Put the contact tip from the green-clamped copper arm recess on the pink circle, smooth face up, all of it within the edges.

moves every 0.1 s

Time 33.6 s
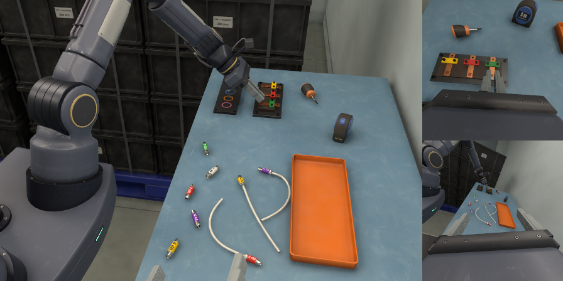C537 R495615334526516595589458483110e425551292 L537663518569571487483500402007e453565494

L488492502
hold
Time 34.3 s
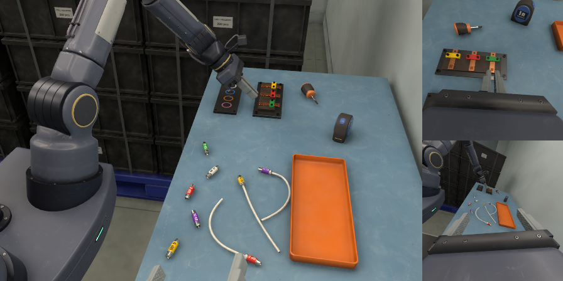C537 R495615334526516595589458483110e425551292 L531662519569571488483500402007e449562493

L465498504
L463502504
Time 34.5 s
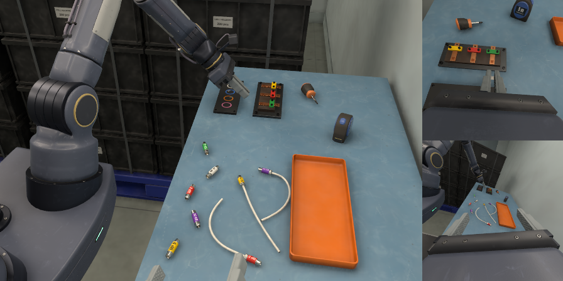C537 R495615334526516595589458483110e425551292 L524661520569571488483500402007e446560493

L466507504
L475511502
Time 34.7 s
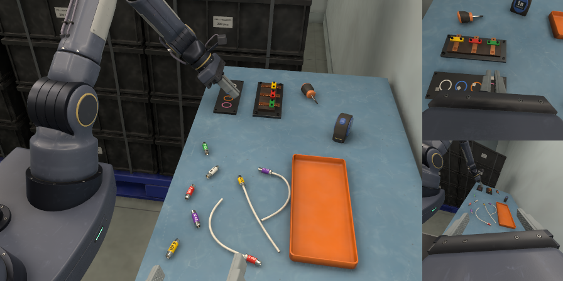C537 R495615334526516595589458483110e425551292 L517663521569571488483500402007e443559494

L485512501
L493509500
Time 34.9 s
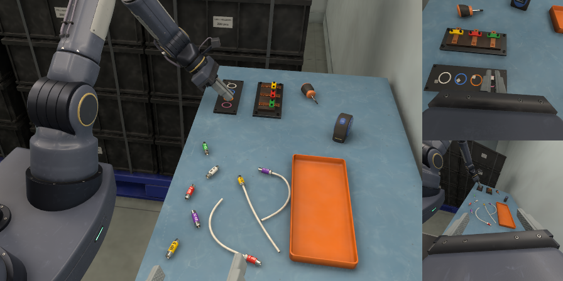C537 R495615334526516595589458483110e425551292 L514665521569571488483500402007e442560495

L497503500
hold
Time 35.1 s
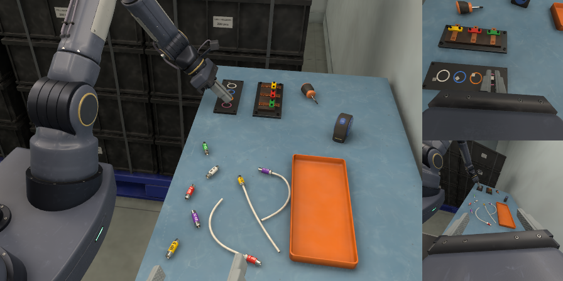C537 R495615334526516595589458483110e425551292 L513667521569571487483499402007e442561495

hold
L499503500
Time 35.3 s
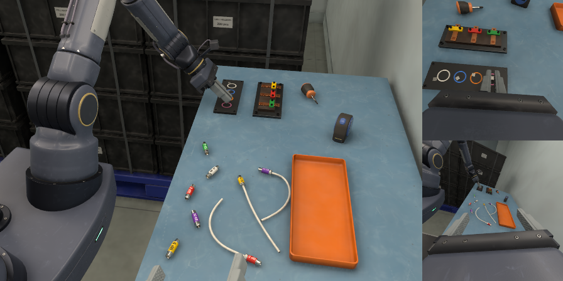C537 R495615334526516595589458483110e425551292 L513666521569571487483500402007e442561495

L499507500
L499507499
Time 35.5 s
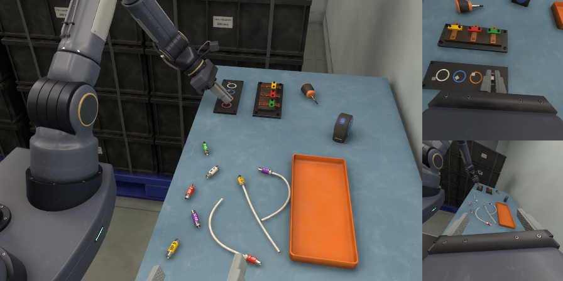C537 R495615334526516595589458483110e425551292 L513668521569571487482500402007e442562496

L499505499e497505505
hold
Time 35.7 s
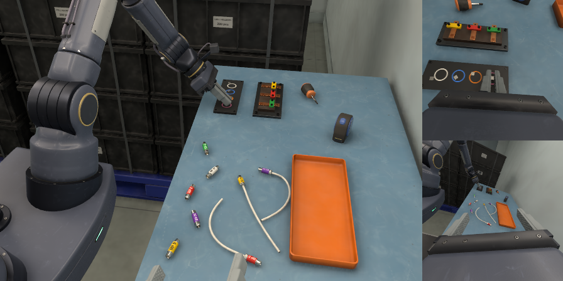C537 R495615334526516595589458483110e425551292 L513669521569571487482500402007e442563497

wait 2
L499500500500500500509
hold
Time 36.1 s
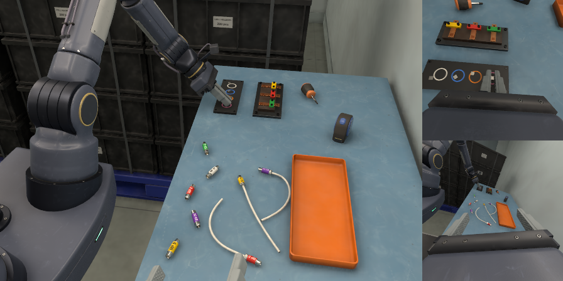C537 R495615334526516595589458483110e425551292 L513669521569571487482500402007e441563497

hold
hold
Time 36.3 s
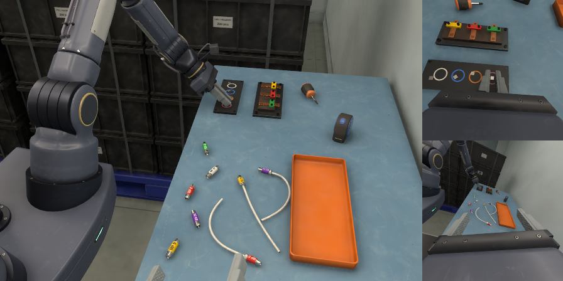C537 R495615334526516595589458483110e425551292 L513669521569571487482499402016e441563498

hold
hold
L499498501
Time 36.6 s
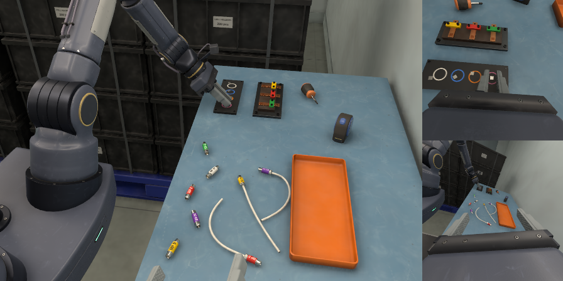C537 R495615334526516595589458483110e425552292 L513669521569571487482499402016e441563497

L498493501
L497485500
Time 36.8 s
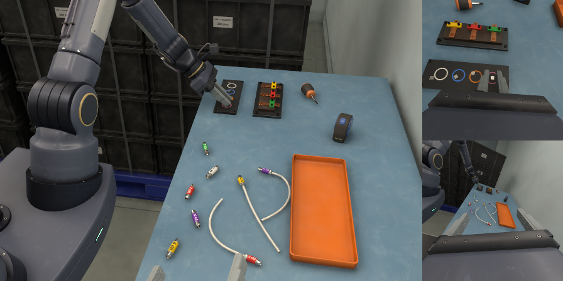C537 R495615334526516595589458483110e425552292 L513669522569571487483499402016e441562497

L492476500
L485469501
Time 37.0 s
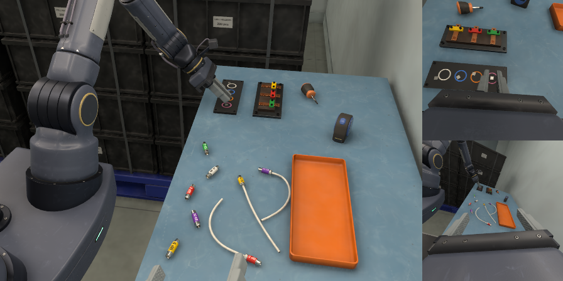C537 R495615335526516595589458483110e425551292 L512664521569571487482499402016e440559494

L477465503
L472467504
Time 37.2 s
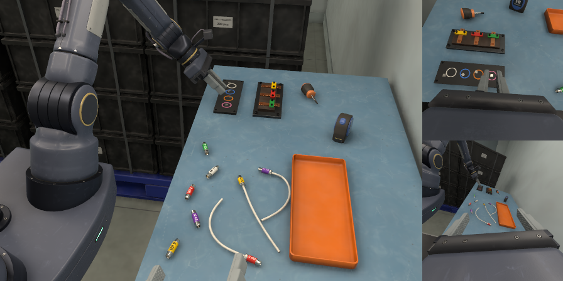C537 R495615334526516595589458483110e425551292 L508657522569571488483500402016e438554490

L472472504
L476479504
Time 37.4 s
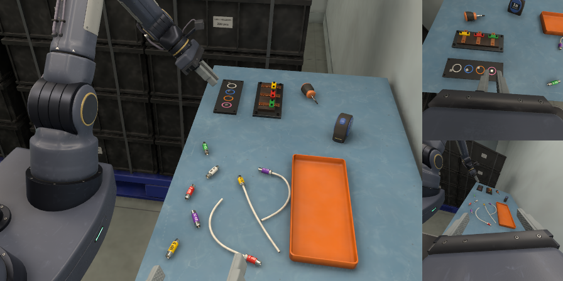C537 R495615334526516595589458483110e425551292 L503652523569571488483500401016e436550486

L486488502
hold
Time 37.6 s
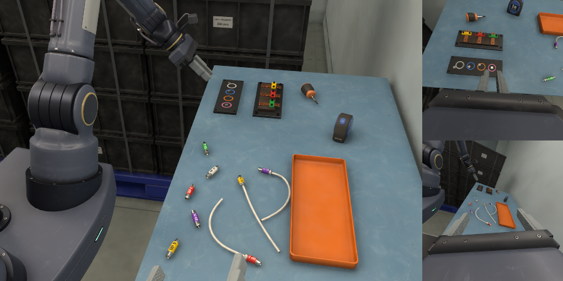C537 R495615334526516595589458483110e425552292 L499648524569571488483500402016e435548484

hold
hold
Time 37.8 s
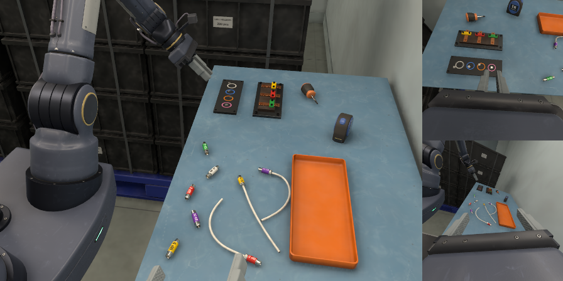C537 R495615334526516595589458483110e425552292 L498648524569571487483499402016e435548484

hold
hold
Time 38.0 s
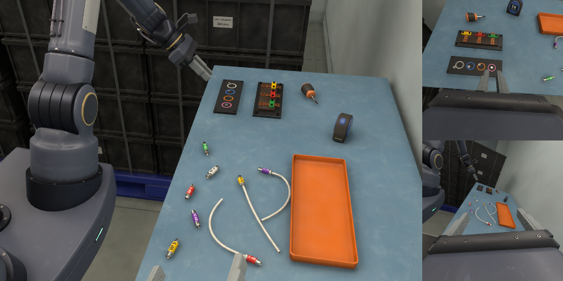C537 R495615334526516595589458483110e425552292 L499648524569571487483499402016e435549484

hold
hold
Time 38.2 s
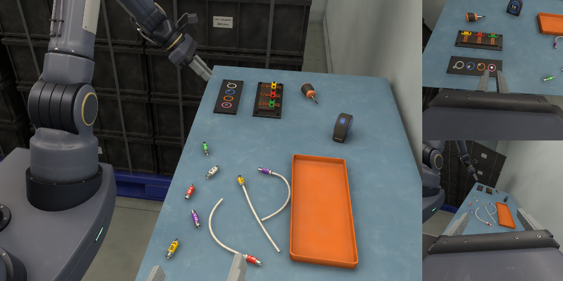C537 R495615334526516595589458483110e425552292 L499648524569571487482499402016e435549484

hold
hold
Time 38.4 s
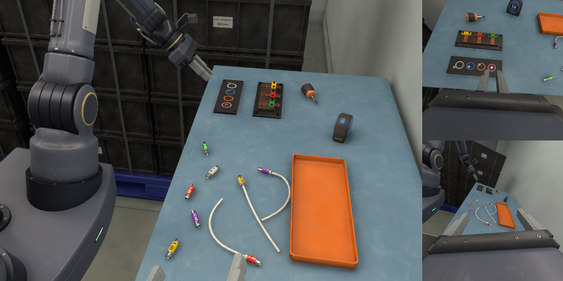C537 R495615334526516595589458483110e425552292 L499648524569571487482499402016e435549484

done
